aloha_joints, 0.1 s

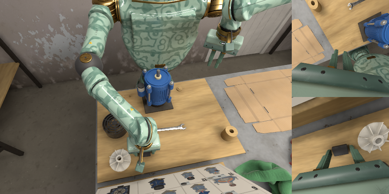R joints 91 14 -95 56 -122 95 11, 615 -118 852, 1 1 -100, 6 -100 0, 58. L joints 137 47 -108 131 -94 98 -164, 356 175 1063, 0 0 -100, -53 -85 0, 16. Torso joints 286. Base. Camera 800 -112 1483, -59 2 -81, 7 100 -2
[2.394, 0.821, -1.892, 2.286, -1.646, 1.709, -2.857, 0.15, 1.581, 0.243, -1.651, 0.973, -2.129, 1.651, 0.189, 0.52, 0.286, 0.000, 0.000, 0.000]

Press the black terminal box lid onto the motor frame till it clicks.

[2.394, 0.821, -1.892, 2.286, -1.647, 1.709, -2.857, 0.15, 1.581, 0.244, -1.651, 0.975, -2.129, 1.651, 0.190, 0.52, 0.286, 0.000, 0.000, 0.000]
